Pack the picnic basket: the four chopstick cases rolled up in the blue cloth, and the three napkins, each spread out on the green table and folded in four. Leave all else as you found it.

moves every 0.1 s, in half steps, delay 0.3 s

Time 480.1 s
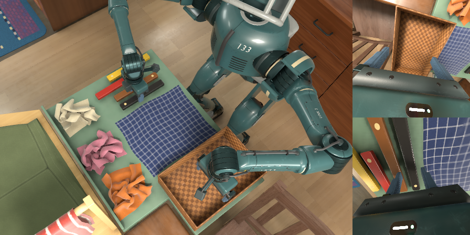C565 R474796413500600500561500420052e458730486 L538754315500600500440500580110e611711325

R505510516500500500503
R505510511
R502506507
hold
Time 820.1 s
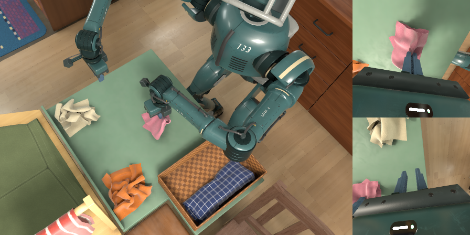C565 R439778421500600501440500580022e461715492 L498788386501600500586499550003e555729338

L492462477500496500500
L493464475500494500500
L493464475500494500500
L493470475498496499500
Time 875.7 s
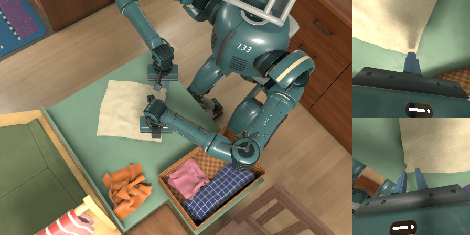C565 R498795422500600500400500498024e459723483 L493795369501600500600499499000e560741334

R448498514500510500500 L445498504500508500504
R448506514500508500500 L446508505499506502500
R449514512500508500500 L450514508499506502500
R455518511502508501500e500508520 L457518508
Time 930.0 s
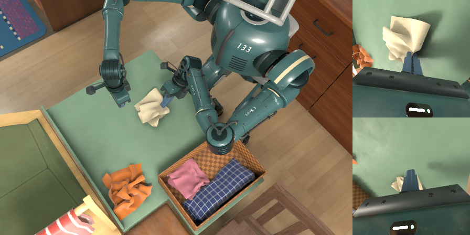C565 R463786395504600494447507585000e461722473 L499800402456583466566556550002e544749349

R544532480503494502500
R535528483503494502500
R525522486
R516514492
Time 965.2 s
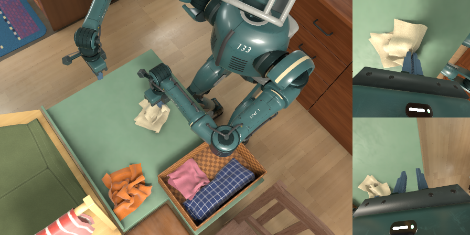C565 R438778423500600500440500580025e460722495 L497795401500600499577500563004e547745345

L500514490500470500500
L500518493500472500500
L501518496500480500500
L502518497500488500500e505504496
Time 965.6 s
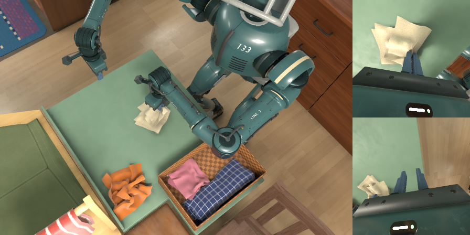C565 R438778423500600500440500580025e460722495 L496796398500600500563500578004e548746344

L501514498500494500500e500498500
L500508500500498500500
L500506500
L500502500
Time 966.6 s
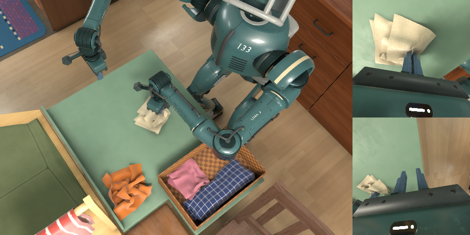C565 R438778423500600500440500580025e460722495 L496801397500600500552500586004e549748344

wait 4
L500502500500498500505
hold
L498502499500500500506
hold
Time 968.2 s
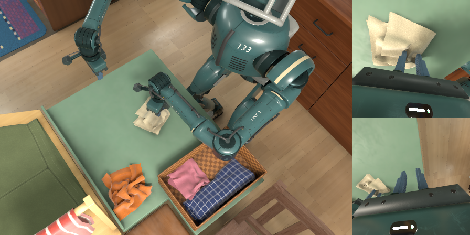C565 R438778423500600500440500580025e460722495 L496802397500600500551500586025e549749344

L500504497500500500506
hold
hold
hold
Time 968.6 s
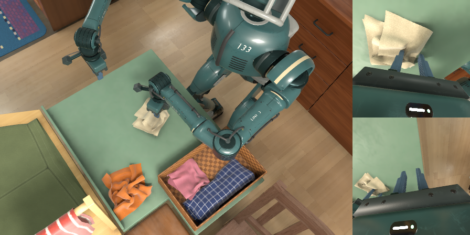C565 R438778423500600500440500580025e460722495 L496802397500600500551500586038e549749344

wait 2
L498500499
L498496499
L498488499
L500480497
L500474497
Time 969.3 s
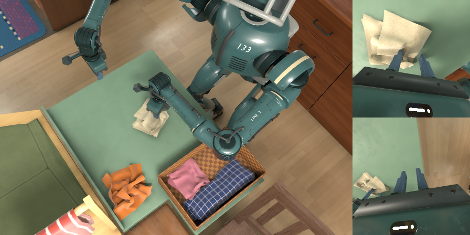C565 R438778423500600500440500580025e460722495 L496802397500600500551501586044e549749344

L501472498
L504470498
L510472497
L513478499
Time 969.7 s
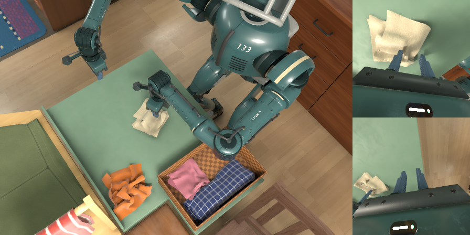C565 R438778423500600500440500580025e460722495 L496797396500600500551500586044e549747343

L513482499
L511488498
L507494498
L503498500
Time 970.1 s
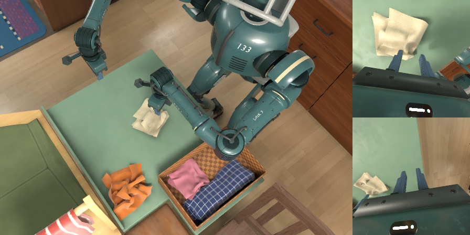C565 R438778423500600500440500580025e460722495 L498792396499600500551501586044e550744342

hold
hold
L495500496
L492500491501500498492
L483500483
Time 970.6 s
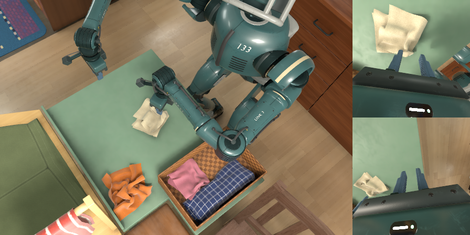C565 R438778423500600500440500580025e460722495 L499791396500600500551500586044e551743341

L476500475500498500485
L470500470
L466500468500498500491
L466502465
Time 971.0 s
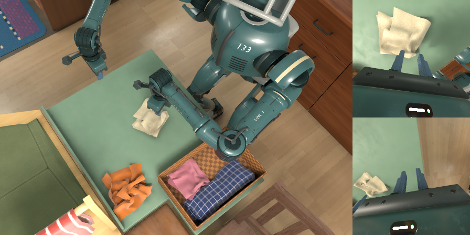C565 R438778423500600500440500580025e460722495 L497791393501600500551499586031e550743341

L467504464500498500492
L467510464e494494505
L471518469499498502497
L476522472
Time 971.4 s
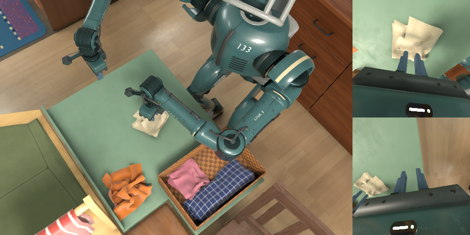C565 R438778423500600500440500580025e460722495 L490791386501600500550499587014e550743342

L481524479500498500500
L486518485
L492512491
hold
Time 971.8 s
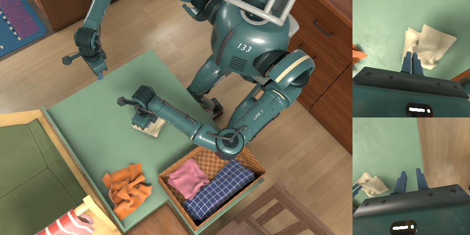C565 R438778423500600500440500580025e460721495 L484794379500600500549499587005e549743342

hold
L500500500
hold
hold
L498500499
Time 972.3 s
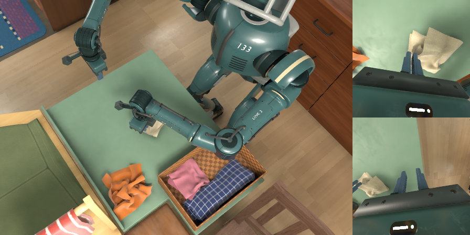C565 R438778423500600500440500580025e460721495 L482797377501600500548499588005e549745343

L498500496500498500495
L496502495500496500500
L494504491500494500500
L493506490500494500500
L494508491499494502500
L498512493
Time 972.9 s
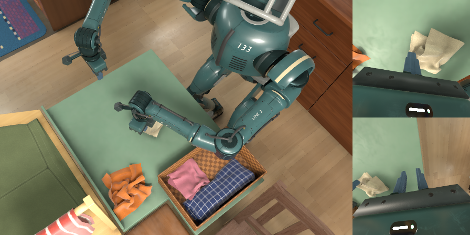C565 R438778423500600500440500580025e460721495 L482797376501600500547499588000e549745343

L500514497
L498514499
L500512500
L500510500
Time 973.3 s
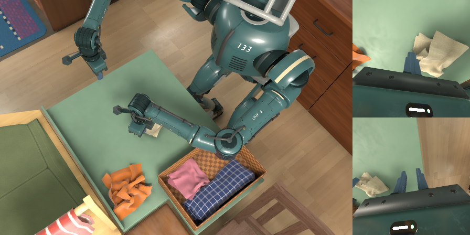C565 R438778423500600500440500580025e460721495 L481799375500600500544500590000e549746343

L500506500
hold
hold
hold
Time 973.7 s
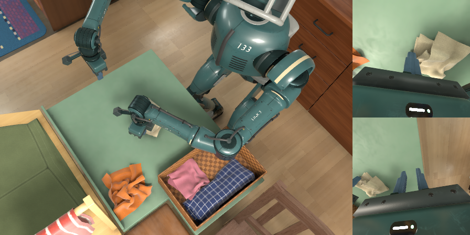C565 R438778423500600500440500580025e460721495 L481801374500600500544500590000e549747343

L502500501
hold
L502500504
L502500507
L506500509
L506500509
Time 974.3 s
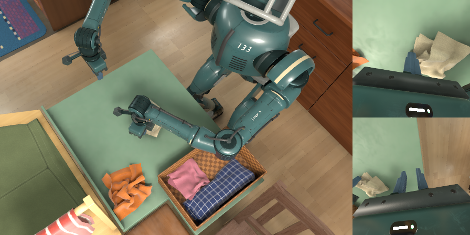C565 R438778423500600500440500580025e460721495 L481802375500600500544500590000e549747343

L504500508
L502500507
L502500507
hold
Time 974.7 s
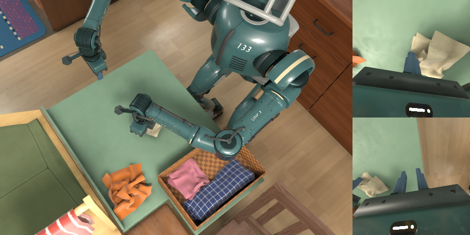C565 R438778423500600500440500580025e460721495 L482802376500600500544500590000e549747343

hold
hold
hold
L500506500
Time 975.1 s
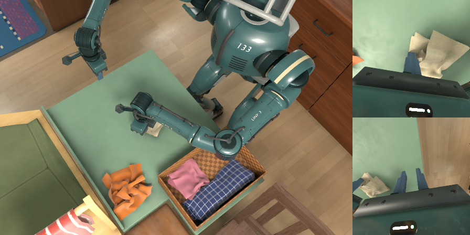C565 R438778423500600500440500580025e460721495 L482802378500600500544500590000e549748343

L500510500
L502508501
L502508501
L500508500501500498500
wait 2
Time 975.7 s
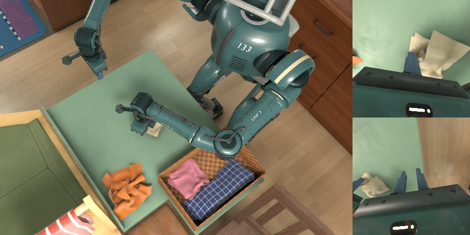C565 R438778423500600500440500580025e460721495 L482802378500600500544500590000e549748343

L502506501500500500510
L502506504500500500508
L504506505500500500511
L504506505
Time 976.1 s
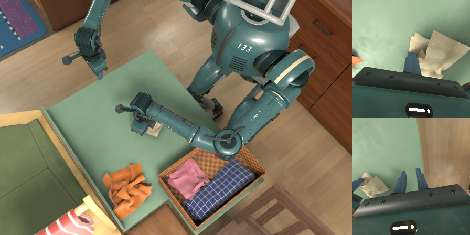C565 R438778423500600500440500580025e460721495 L482802378500600500544500590000e549748344

L504506505501500498507
L504506505
L504506505500500500506
L505506506
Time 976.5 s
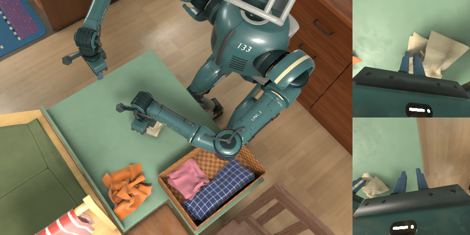C565 R438778423500600500440500580025e460721495 L483802378500600500544500590011e549748343

L504506505500500500506
L505506506
L504506505501500498506
L505506506
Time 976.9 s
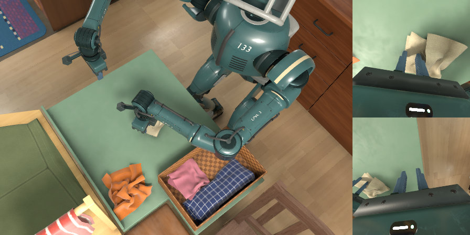C565 R438778423500600500440500580025e460721495 L483802380500600500544500590023e549748343

L504506505501500498505
L505506506
L504506505
hold
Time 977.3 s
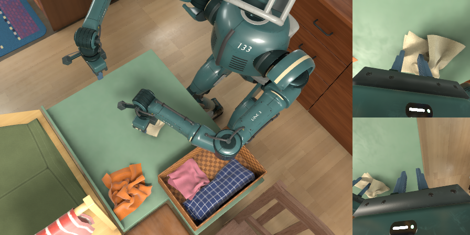C565 R438778423500600500440500580025e460721495 L484802381500600500544500590035e549748344

hold
hold
hold
L503508502
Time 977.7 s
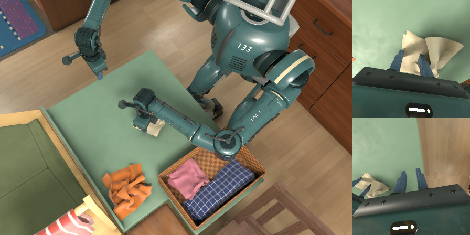C565 R438778423500600500440500580025e460721495 L484802382500600500544500590040e549748344

L503510502
hold
hold
L502512501
hold
L503512502501500498500
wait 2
L503510502501500498496
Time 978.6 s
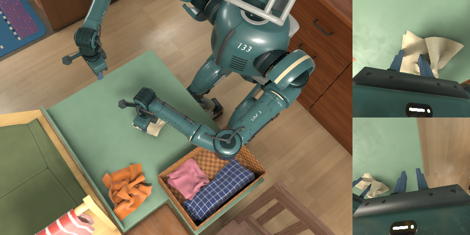C565 R438778423500600500440500580025e460721495 L484802382500600500544500590040e549749344

hold
hold
L503512502
L503512502502500497496
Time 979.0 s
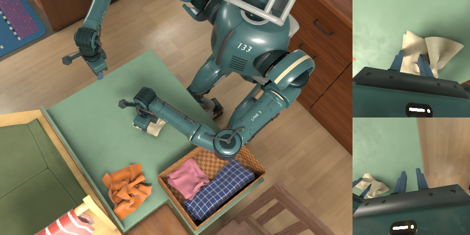C565 R438778423500600500440500580025e460721495 L484802382499600499544501590036e549749344

hold
L503510502501500498496
hold
L503512502
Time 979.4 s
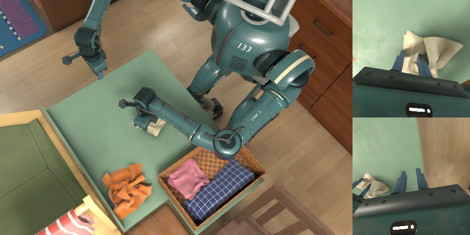C565 R438778423500600500440500580025e460721495 L484802382500600499544501590033e549749344

hold
L503512502502500497496
hold
L503510502501500498496
hold
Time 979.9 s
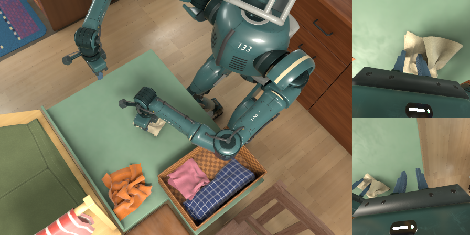C565 R438778423500600500440500580025e460721495 L485802382499600499544501590029e549749344

L503512502501500498496
hold
L505512504501500498496
hold
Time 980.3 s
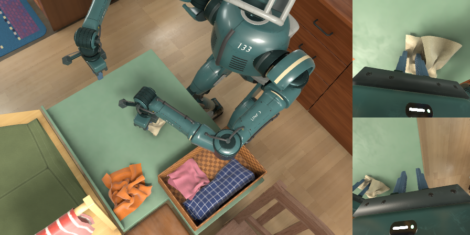C565 R438778423500600500440500580025e460721495 L485802383500600499544501590022e549749344

L503510502501500498496
hold
L503512502501500498497
hold
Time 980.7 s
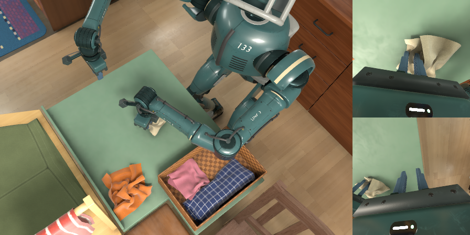C565 R438778423500600500440500580025e460721495 L485802383499600499544501590015e549749344

L503512502501500498497
L503510502
hold
L503512502
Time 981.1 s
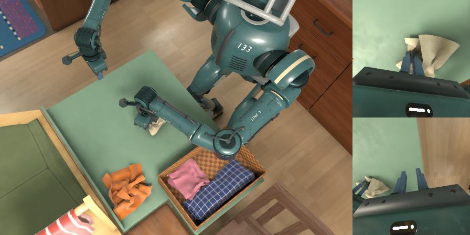C565 R438778423500600500440500580025e460721495 L485802383499600500544501590008e549749344

hold
hold
hold
hold
L503510502
hold
hold
L504512501
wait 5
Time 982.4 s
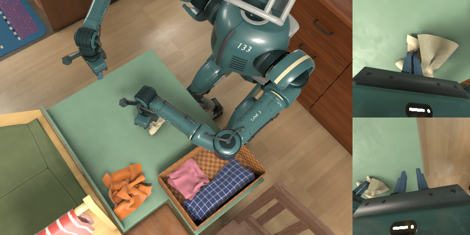C565 R438778423500600500440500580025e460721495 L485802384499600500544500590003e549749344

hold
hold
hold
hold
hold
L503510500
hold
L503512500
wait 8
L503510500
hold
L503512500
hold
hold
hold
hold
hold
hold
hold
L503510500
hold
hold
L503512500
hold
hold
hold
hold
hold
hold
L504510501
hold
L503512502
hold
hold
L503506500
L501498498501502498500
L498482496501504498500
L496464495501504498500
L495452496500506500500
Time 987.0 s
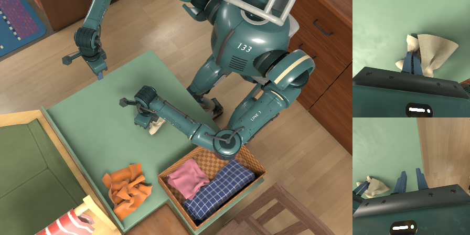C565 R438778423500600500440500580025e460721495 L485802384500600500544500590003e549749344

L497446498500506500500
L500444500500508500500
L505444504500510500500
L507446508500510500500
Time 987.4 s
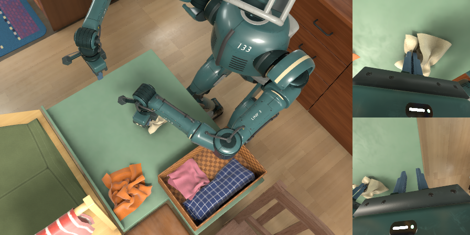C565 R438778423500600500440500580025e460721495 L485796383500600500547499588003e548746344

L511446513501510498500
L514448515500510497500
L516450519500510500500e498464503
L517452520500512500500e502454501
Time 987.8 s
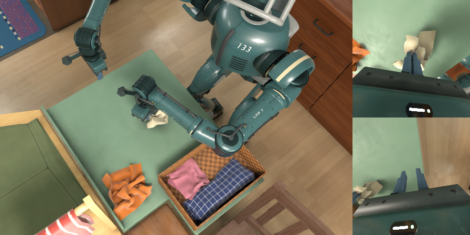C565 R438778423500600500440500580025e460721495 L485783384500600501553499585003e548740344

L519452521500512500500e504452501
L521452523500512500500e503460502
L522456524500512500500e506460502
L524458525500514500500e508456503
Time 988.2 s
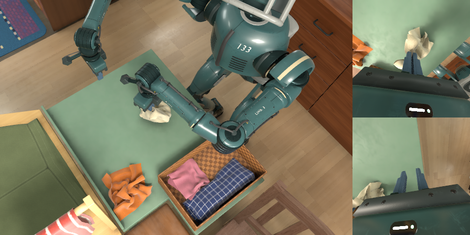C565 R438778423500600500440500580025e460722495 L489772388501600500559499580003e548732344

L527460527500514500500e504466505
L530462530501514498500e504472505
L532464531501514498500e506468505
L534466532500514500500e510458507
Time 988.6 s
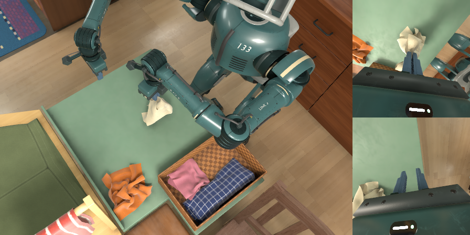C565 R438778423500600500440500580025e460722495 L494762393500600500567500574003e549723345

L534470532500512500500e508466506
L533476529501512498500e504480505
L528480526501510498500
L520486520500508500500
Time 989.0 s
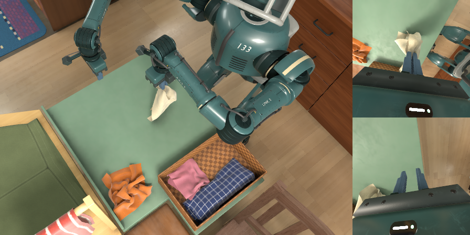C565 R438778423500600500440500580025e460722495 L500754400501600500574500567003e550715346

L512494511
L505498506
hold
hold
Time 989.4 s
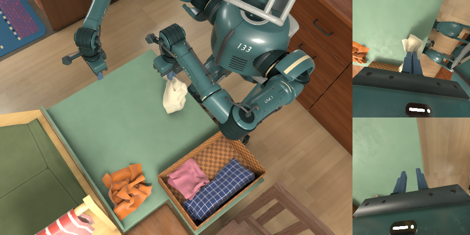C565 R438778423500600500440500580025e460721495 L506750405501600500579499561003e551712347

hold
hold
hold
hold
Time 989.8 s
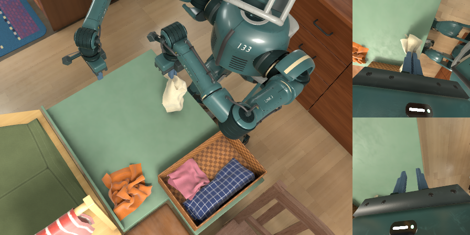C565 R438778423500600500440500580025e460721495 L507750406501600500580499561003e550712348

hold
L501500498500502500500
hold
L500500500
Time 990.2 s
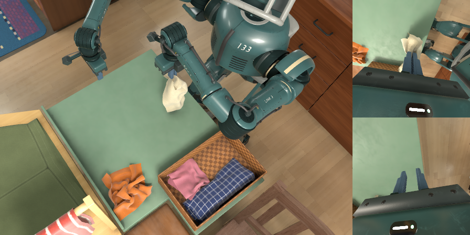C565 R438778423500600500440500580025e460721495 L507750406501600500579499561003e550712348

hold
hold
hold
hold
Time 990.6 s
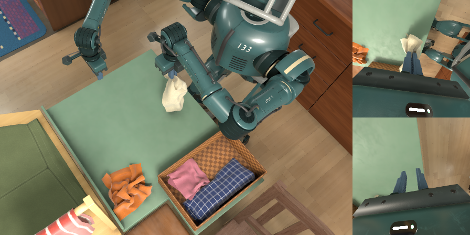C565 R438778423500600500440500580025e460721495 L507750406501600500580499560003e550712347

hold
hold
hold
hold
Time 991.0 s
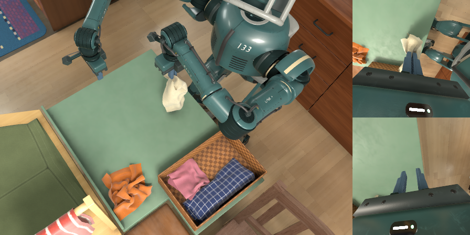C565 R438778423500600500440500580025e460721495 L507750406501600500580499560003e550712348

L497502498
L492506494
L484512488
L477518483
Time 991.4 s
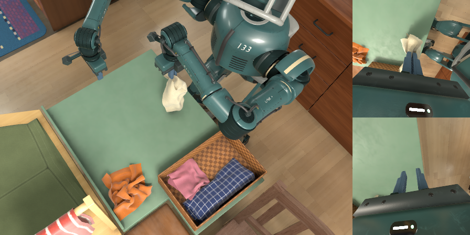C565 R438778423500600500440500580025e460721495 L507750406501600500580499560003e550712348

L473524480
L469528478
L469530478
L469530478
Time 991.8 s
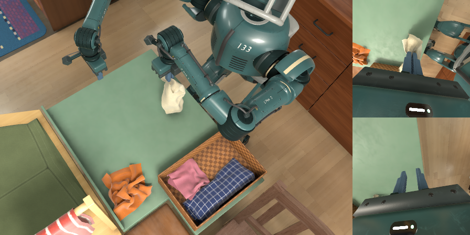C565 R438778423500600500440500580025e460721495 L504752404501600500580499560003e550714347

L469530478
L469530478
L471530479500500503500
L471532479
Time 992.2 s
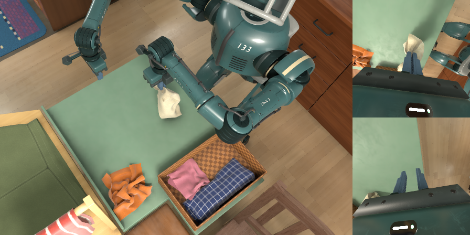C565 R438778423500600500440500580025e460721495 L497758399501600500580499560003e549718347

L471532479
L471532479e496510502
L471534479
L473532480
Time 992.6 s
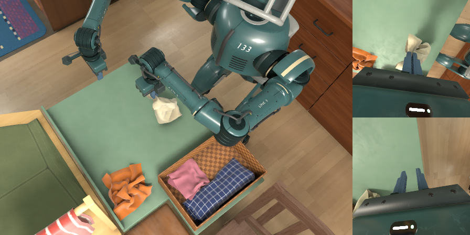C565 R438778423500600500440500580025e460721495 L491765394500600501580499560003e548722346

L473534480
L473534480
L471532479
L471532479
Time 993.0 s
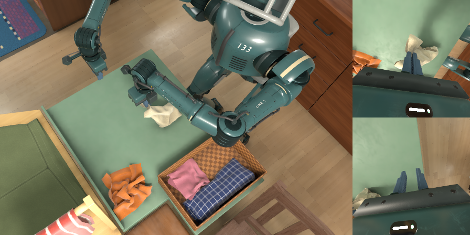C565 R438778423500600500440500580025e460722495 L485772389500600501580499560003e546725347

L471532479
L473532480
L473534480
L471534479
